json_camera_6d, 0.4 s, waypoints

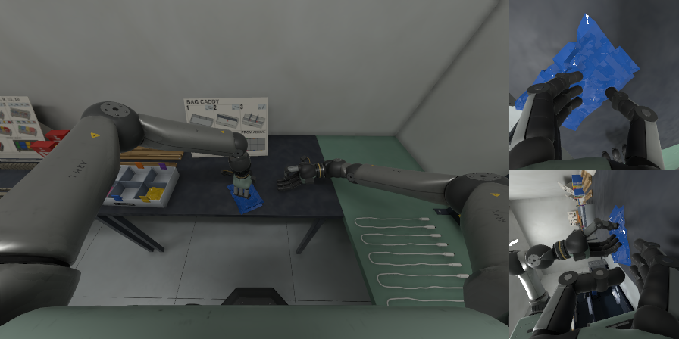R 102 25 714, -98 13 17, 21 65 73, 21, tips 0 27 111, 23 66 147, 0 66 147, -23 65 147. L -39 88 781, 6 51 86, 33 -82 47, 35, tips 0 27 145, 23 -26 146, 0 -26 147, -23 -25 147. Base. Head 0 49. Camera 1430, 0 -66 -75
{"right": {"position": [0.102, 0.025, 0.714], "rotation": [0.012, -0.752, 0.659, 0.210, 0.646, 0.734], "gripper": 0.021, "thumb": [0.000, 0.027, 0.111], "index": [0.023, 0.066, 0.147], "middle": [0.000, 0.066, 0.147], "ring": [-0.023, 0.065, 0.147]}, "left": {"position": [-0.039, 0.088, 0.781], "rotation": [-0.942, -0.255, 0.216, 0.329, -0.821, 0.466], "gripper": 0.035, "thumb": [0.000, 0.027, 0.145], "index": [0.023, -0.026, 0.146], "middle": [0.000, -0.026, 0.147], "ring": [-0.023, -0.025, 0.147]}, "base": [0.000, 0.000, 0.000], "head": [0.000, 0.852]}

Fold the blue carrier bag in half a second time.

{"right": {"position": [0.102, 0.025, 0.714], "rotation": [0.013, -0.752, 0.659, 0.210, 0.646, 0.734], "gripper": 0.021, "thumb": [0.000, 0.027, 0.111], "index": [0.023, 0.066, 0.147], "middle": [0.000, 0.065, 0.146], "ring": [-0.023, 0.066, 0.147]}, "left": {"position": [-0.040, 0.100, 0.771], "rotation": [-0.819, -0.436, 0.374, 0.565, -0.728, 0.388], "gripper": 0.036, "thumb": [0.000, 0.026, 0.145], "index": [0.023, -0.025, 0.147], "middle": [0.000, -0.026, 0.147], "ring": [-0.023, -0.029, 0.147]}, "base": [0.000, 0.000, 0.000], "head": [0.001, 0.852]}
